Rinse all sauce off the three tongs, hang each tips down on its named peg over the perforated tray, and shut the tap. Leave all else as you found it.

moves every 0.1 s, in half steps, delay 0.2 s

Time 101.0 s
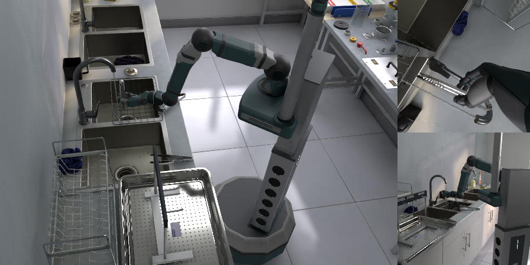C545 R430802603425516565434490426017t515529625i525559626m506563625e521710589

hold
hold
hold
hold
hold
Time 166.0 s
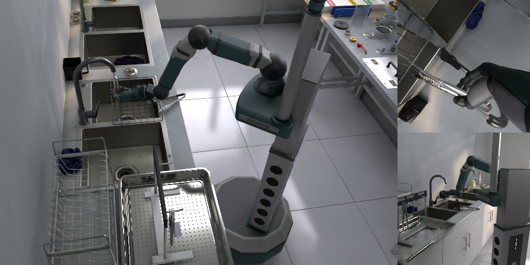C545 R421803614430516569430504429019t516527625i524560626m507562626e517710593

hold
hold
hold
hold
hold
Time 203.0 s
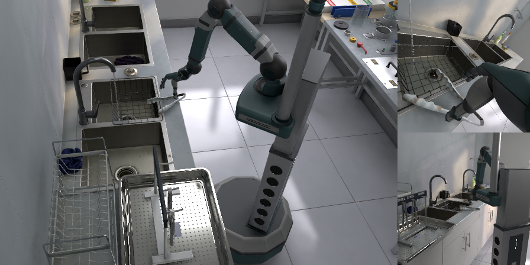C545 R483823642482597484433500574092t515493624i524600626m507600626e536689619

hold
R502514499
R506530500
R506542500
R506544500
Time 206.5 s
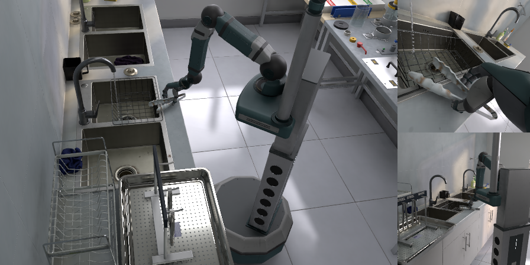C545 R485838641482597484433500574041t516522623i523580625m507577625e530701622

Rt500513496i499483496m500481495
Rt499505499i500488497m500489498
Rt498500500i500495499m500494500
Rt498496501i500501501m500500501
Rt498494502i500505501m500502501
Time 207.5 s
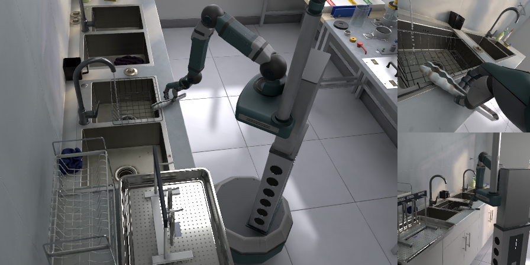C545 R485838641482597484433500574022t515528624i523567625m506564625e530701622

Rt500501500m500498500
hold
R500496500i501501500
R500478500
R500454500
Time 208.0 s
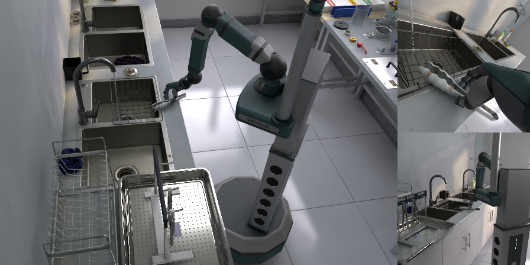C545 R485838641482597484433500574025t515526625i523567625m506565626e530701622

R500432500t500502500
R496422499502498501500
R484420491504494501500
R468426481506488502500t500503499
R440452462509480505500
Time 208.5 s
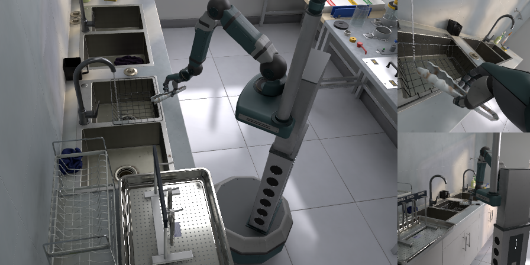C545 R484822641482597484432499574027t515525625i524568625m506565626e535689619

R414478444512472508500
R405496431514470508500
R407502424514470510500
R411502418513470512500
R414502413513470512500
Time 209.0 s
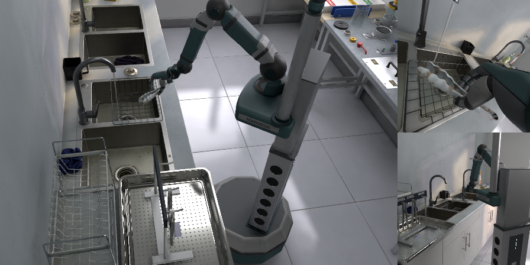C545 R464814628479597490418488556026t515525625i524568625m506565626e534685609

R419504411511472512500
R424504408511472512500
R430504403511472512500
R436504403511474513500
R446502414509478511500
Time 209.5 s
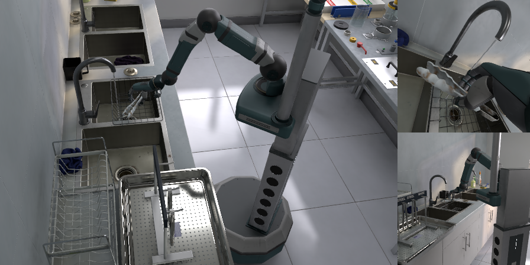C545 R442815605472596495408474529027t515525625i524568625m506565626e525693597

R459502432506484508500
R478500460503492505500
R494500486
R501500496499500502500
hold
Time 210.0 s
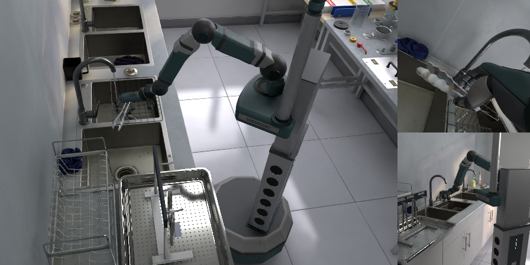C545 R431815588466594496407466513027t515525625i524568625m506565626e520699588

hold
hold
hold
hold
hold
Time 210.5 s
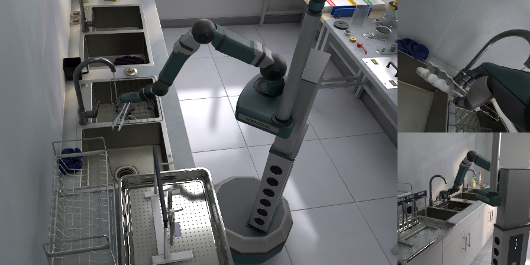C545 R431815588465594496407466514027t515525625i524568625m506565626e520700587

hold
hold
hold
hold
hold
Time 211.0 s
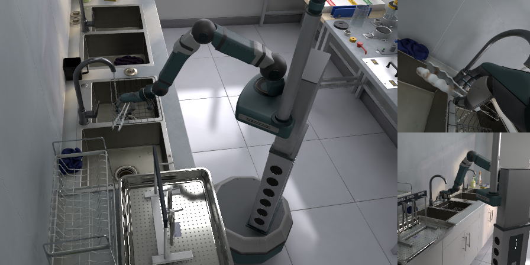C545 R431815588465594496407466514027t515525625i524568625m506565626e520700587

hold
hold
hold
R499498512511494497500
R499498525523488494500
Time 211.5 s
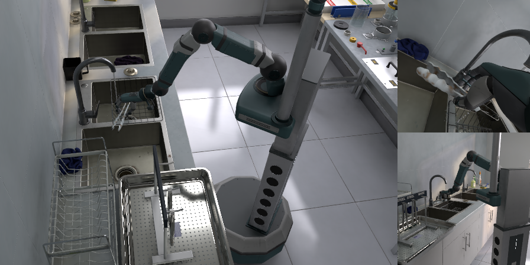C545 R431815588465594496407466514027t515525625i524568625m506565626e520700588

R498496535529484492500
R496496543534482491500
R498496545536480490500
R499498546538478490500
R498496545538478490500
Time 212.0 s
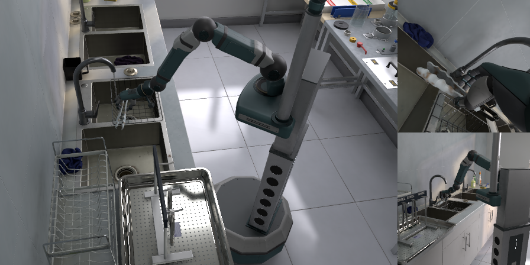C545 R431815597471594515404471493027t515525625i524568625m506565626e521699590

R495498546537478488500
R491500545533478487500
R483502539529478485500
R467508528519484485500
R455510518509490484500
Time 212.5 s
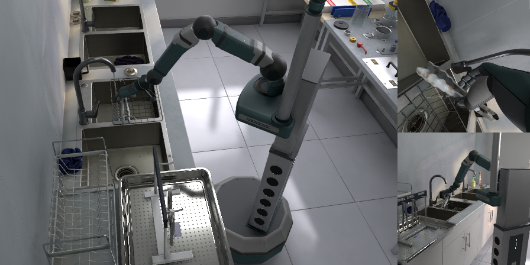C545 R429814610475588540407489466027t515525625i524568625m506565626e521699594

R460506516502496486500
R473500515498502491500
R489498509499502496500
R499500502499502498500
hold
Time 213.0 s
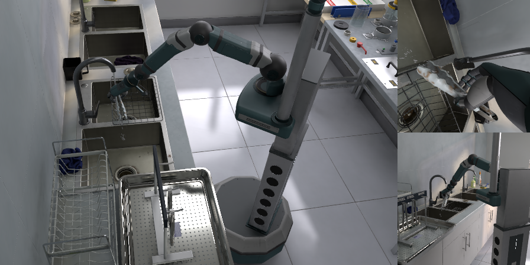C545 R421816615483588544408502460027t515525625i524568625m506565626e518707596

hold
R501500498498502499500
R499502498
hold
R499500498498502499500
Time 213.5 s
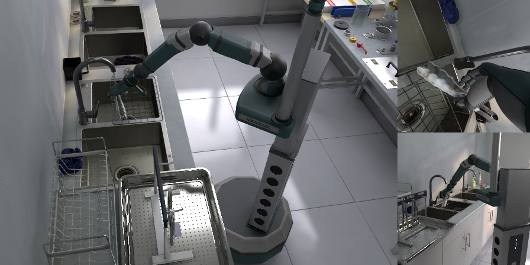C545 R420816615485589543408503461027t515525625i524568625m506565626e518707596

hold
hold
R500500500498502499500
hold
R502502499496504499500
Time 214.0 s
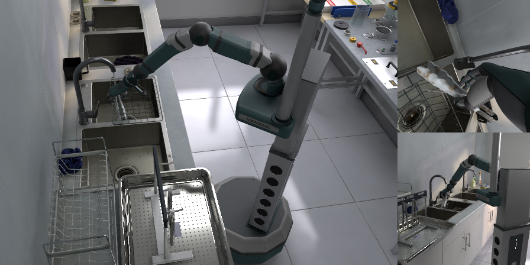C545 R420816614486590542407503462027t515525625i524568625m506565626e518708596

R503504497492508498500
R502504494492508498500
R500504494492508498500
R499506496492508498500
R499506496492508498500
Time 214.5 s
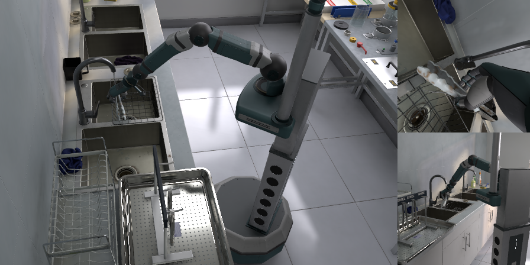C545 R421817613489592538405503467027t515525625i524568625m506565626e518708596

R497506495490510497500
R496506493490510497500
R498506493492510498500
R497504495492510500500
R499506496492510500500
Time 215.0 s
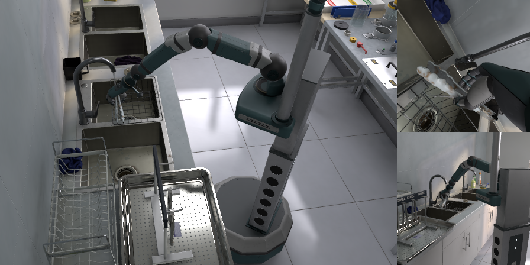C545 R420819611495595530403503476027t515525625i524568625m506565626e517711596

R502506494492510500500
R502506494490512499500
R500506494490512497500
R497506495490510499500
R495506495492512500500
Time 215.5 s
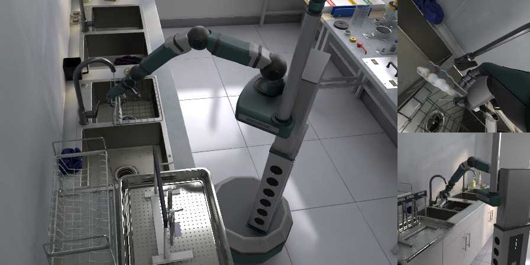C545 R420821610498597522401502486027t515525625i524568625m506565626e516712596

R495508495490512499500
R495508495490512499500
R493508494491512502500
R493508494491512502500
R495504495494508500500
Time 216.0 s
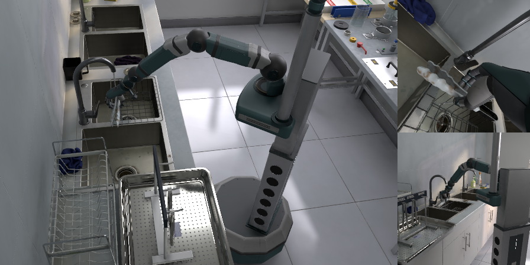C545 R419823608501599514400502496027t515525625i524568625m506565626e516715595

R497504495496506501500
R500502494496504501500
R502502494498502499500
R502502494498502499500
R502502494498502499500
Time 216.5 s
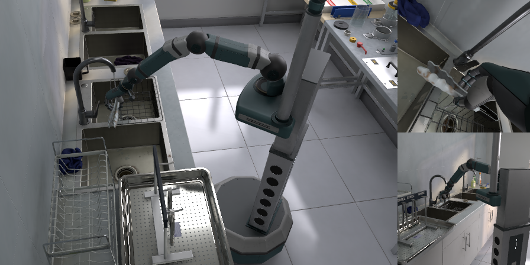C545 R418825606501600508400501503027t515525625i524568625m506565626e515717595

R502500492498502499500
R500500492498502501500
R498500493498502501500
R497502495498502499500
R497502495498502499500
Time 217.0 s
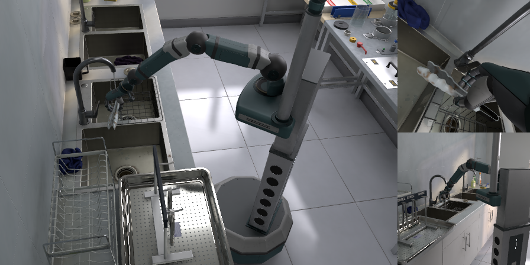C545 R418825604501600506400501505027t515525625i524568625m506565626e515717594

R498502493498502499500
R498500493498502501500
R497500495498502501500
R499500498
hold
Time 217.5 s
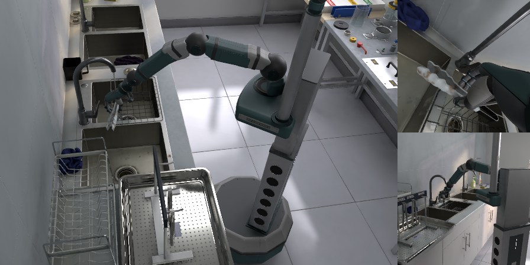C545 R417826602501600504400501507027t515525625i524568625m506565626e515718593

hold
hold
hold
hold
hold
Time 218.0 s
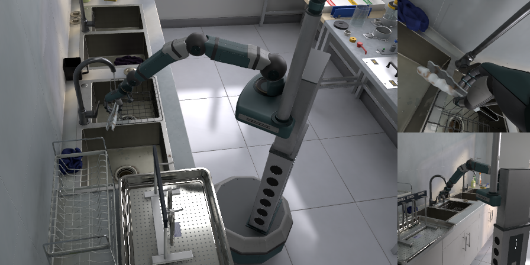C545 R417826602501600504400501507027t515525625i524568625m506565626e515718593

hold
R501500498498502499500
R502500494
R500500492498502501500
R500500492498504501500
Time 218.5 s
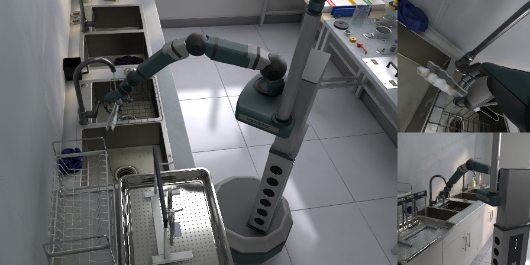C545 R417826602502600503400501508027t515525625i524568625m506565626e515718593

R500502494498504501500
R499502496498502501500
R497502495498502501500
R496502493498502501500
R496502493499502504500
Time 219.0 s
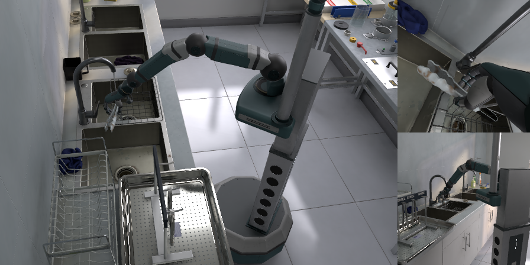C545 R417826600500600500401500511027t515525625i524568625m506565626e514718593

R495502495499502504500
R497502495498502501500
R498502493498502501500
R500502494
R500502494499502504500
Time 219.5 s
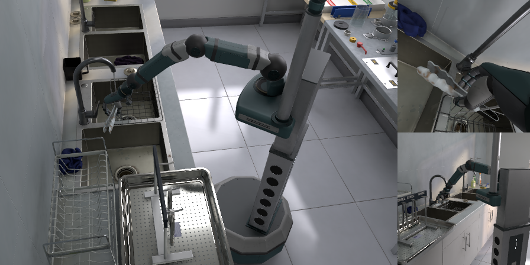C545 R416827598498600499401498512027t515525625i524568625m506565626e514719592

R500502494
R500502494498502501500
R500502494498502501500
R498500493499502504500
R498500493499502504500
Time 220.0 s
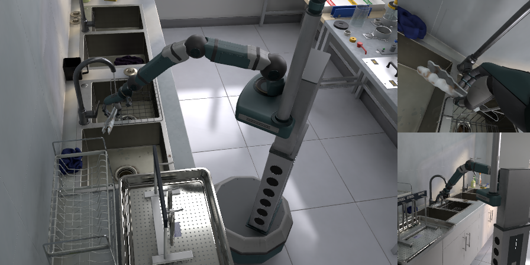C545 R416828596496600497401496514027t515525625i524568625m506565626e514720591

R497502495
R495504495498502501500
R495502495497502503500
R495500495
R497500495499500504500
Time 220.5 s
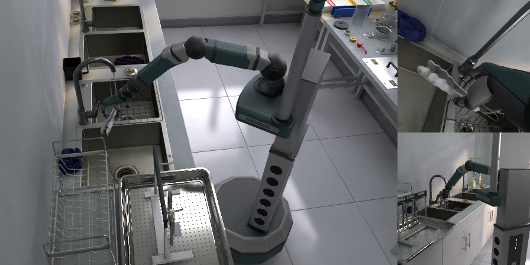C545 R415829594493600495401494516027t515525625i524568625m506565626e514721590

R500502494
R500502494497502503500
R497502495498502506500
R495502496501500511500
R494500498503498518500
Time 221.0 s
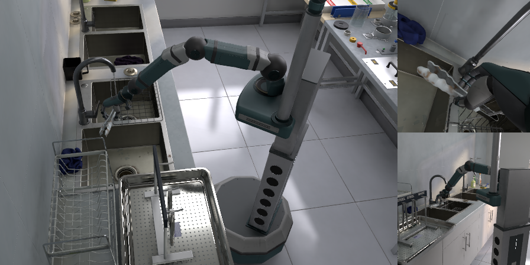C545 R414829593491599494402492517027t515525625i524568625m506565626e514721590

R496500501506496524500
R499498502508496531500
R501498502510496532500
R503498505507496521500
R502500507
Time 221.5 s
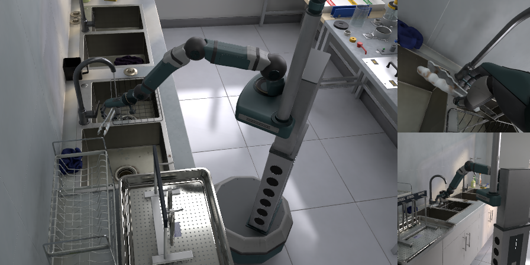C545 R412829593469595498406470513027t515525625i524568625m506565626e514721589

R502498507502500499500
R502498507
R502496507502500499500
R500496508502500499500
R498496508
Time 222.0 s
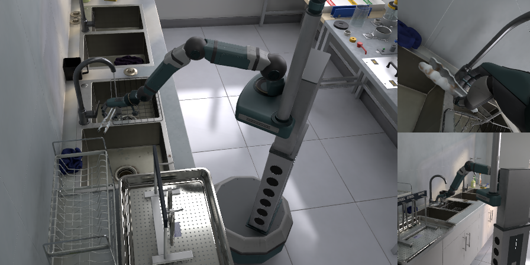C545 R412828594464593500407465511027t515525625i524568625m506565626e514721590

R500496508502500499500
R502496507503500497500
R502498507
R502498507502500499500
R503498505
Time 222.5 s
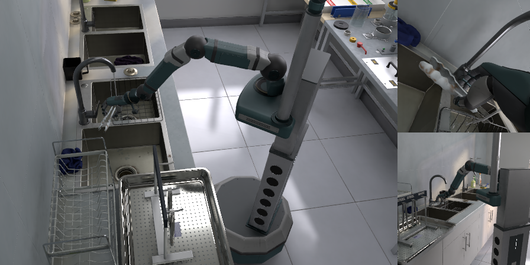C545 R412828596466594502406466510027t515525625i524568625m506565626e514721591

R503496505502500499500
R505496505
R504498507502500499500
R502498507503500497500
R500498506
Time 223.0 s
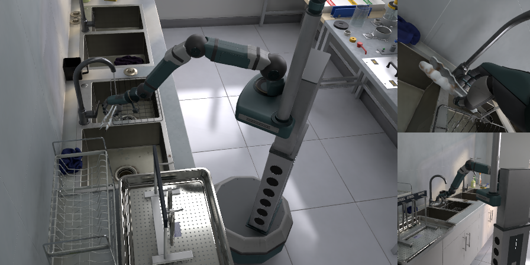C545 R413827598467594504406467509027t515525625i524568625m506565626e514719592

R498496506502500499500
R498496508502500499500
R500496508502500499500
R502498507502500499500
R502498507502500499500
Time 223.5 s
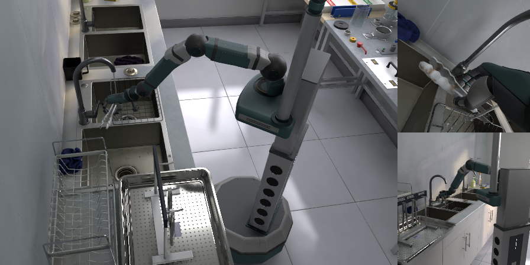C545 R413826600469595505405468508027t515525625i524568625m506565626e514719592

R502498507502500499500
R505496505502500499500
R505496505
R504498507502500499500
R504498507
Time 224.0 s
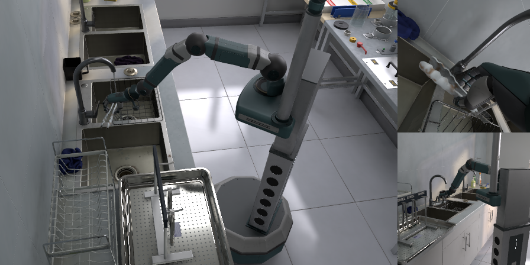C545 R414826602470595507405469507027t515525625i524568625m506565626e515718593

R503498505502498501500
R503498503
hold
R500500500500500500500
hold
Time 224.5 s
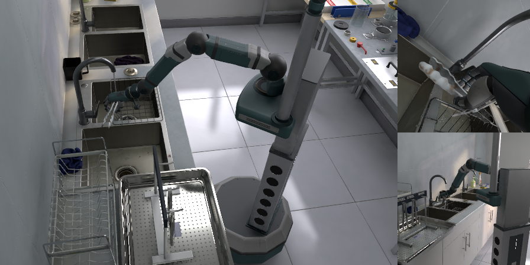C545 R415826603470595508405469506027t515525625i524568625m506565626e515717594

R500500500
hold
hold
hold
hold
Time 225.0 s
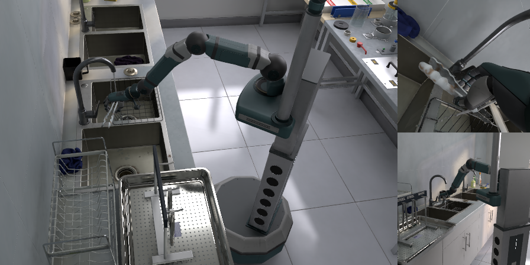C545 R415826603470595508405469506027t515525625i524568625m506565626e515717594

R499498504502500499500
R500498506502498499500
R500498506
R500496506502500501500
R502496507502498499500
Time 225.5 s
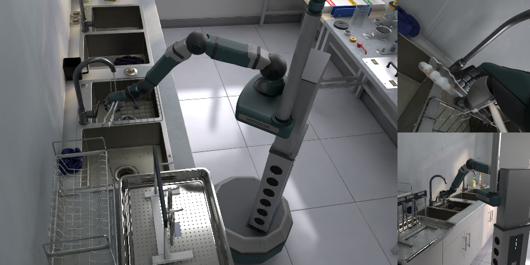C545 R415826604471595509405470505027t515525625i524568625m506565626e515717594

R502498507502498499500
R502498507502500501500
R505498505502500501500
R505498505502498499500
R504498507
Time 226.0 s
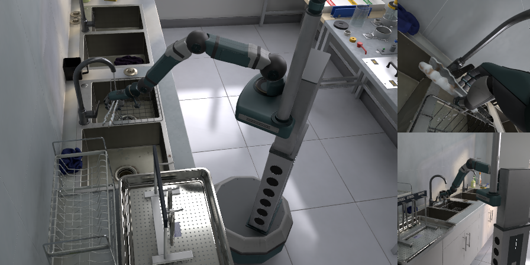C545 R415825606471595511405470504027t515525625i524568625m506565626e515717594

R502496507502498501500
R502494507504498499500
R502492507506496500500
R502492507509494498500
R500492506509494498500
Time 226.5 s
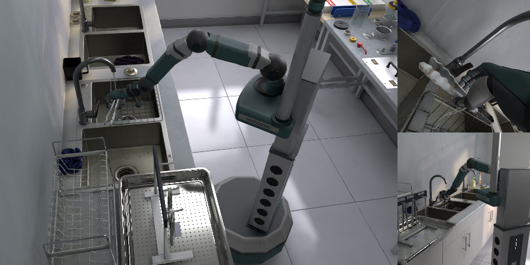C545 R416824607471595514404471501027t515525625i524568625m506565626e515715595

R500492506509494498500
R503492505511494499500
R503492505511494499500
R505492505509494498500
R505492505509494498500
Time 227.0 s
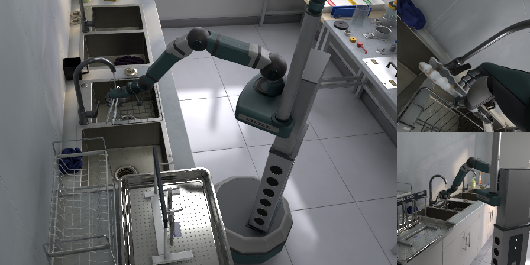C545 R416822609471594521404472493027t515525625i524568625m506565626e516714595

R505492505510494501500
R505492505510494501500
R505494505509494498500
R503492505509494498500
R501492504508494500500
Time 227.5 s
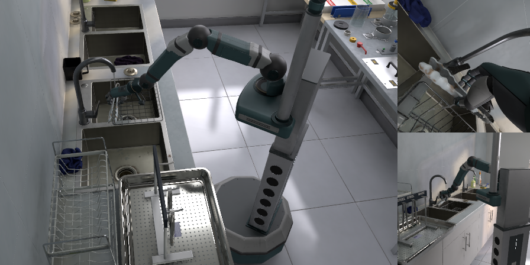C545 R417820611470591527405474485027t515525625i524568625m506565626e517711596

R498492506508494500500
R498494506508494500500
R498494506508494500500
R501494504508494500500
R501492504508494500500
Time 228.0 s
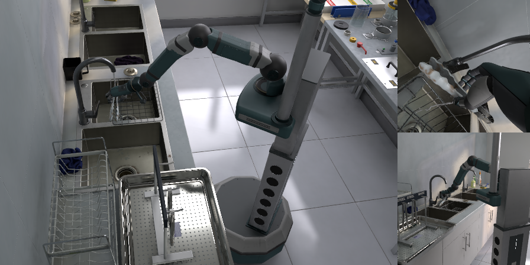C545 R417818612469589533406476477027t515525625i524568625m506565626e517710596

R503494505508496500500
R503496505508496500500
R503498503
R503498503502498501500
R501498502502498501500
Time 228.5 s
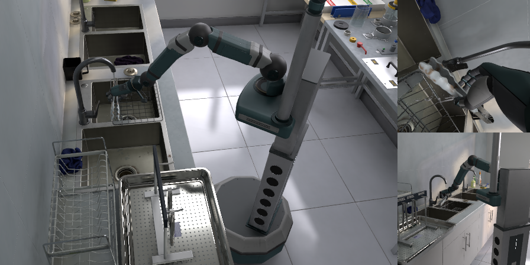C545 R418817614467586538407477471027t515525625i524568625m506565626e517709596

hold
R500498500502498501500
R500498500
R498498499
hold
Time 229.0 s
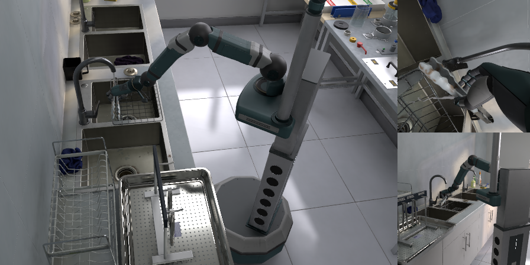C545 R418816614466585540407478470027t515525625i524568625m506565626e518709596

hold
hold
hold
R502500499502498499500
R511494491512490495500
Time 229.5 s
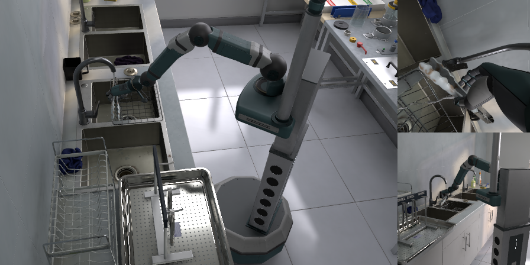C545 R418816614466585540407478470027t515525625i524568625m506565626e518709596

R523488484523482492500
R547480495526480495500
R564478508528484504500
R557482506537480510500
R538492496546474515500
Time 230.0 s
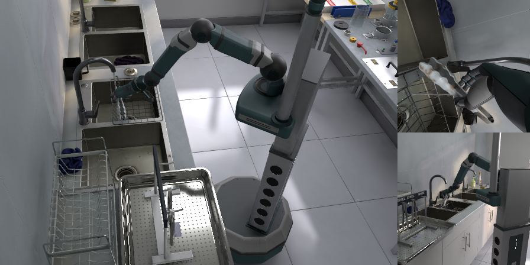C545 R423814612465580548411486457027t515525625i524568625m506565626e519703595

R522498490551472517500
R510502486554472515500
R500504485553474517500
R494506486555476518500
R487506486557480518500
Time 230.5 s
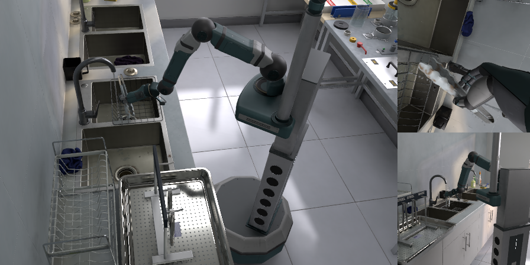C545 R431810611440545566427501432027t515525625i524568625m506565626e520701593

R482506491555484518500
R476502510540492513500
R470496531523500508500
R471492535512504503500
R479494531
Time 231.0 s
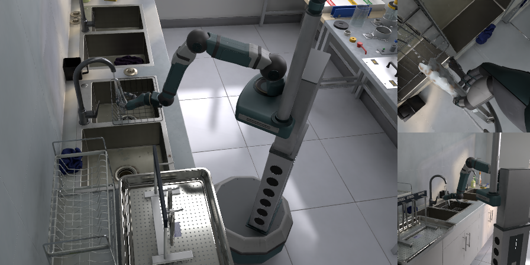C545 R426809611427505568435523428026t515526625i524568625m506565626e516714592

R489496518500502500500
hold
hold
hold
hold
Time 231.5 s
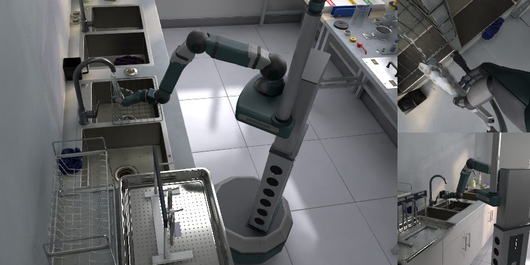C545 R422808616428502569433525430026t515526625i524568625m506565626e515716594

hold
hold
hold
hold
hold
